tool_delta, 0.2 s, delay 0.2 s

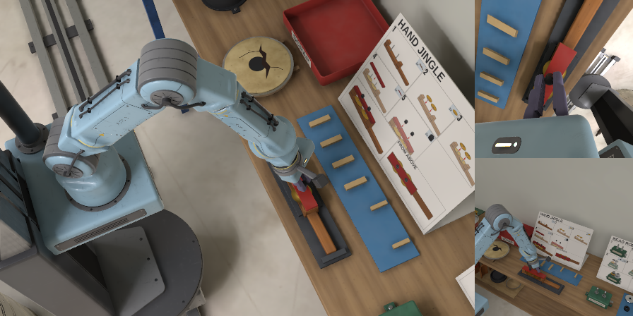R 11 1365 614, 31 94 -16, -46 0 -89, 14. Camera 1454, -9 89 45, 99 10 0

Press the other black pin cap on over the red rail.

R485498495500500500486
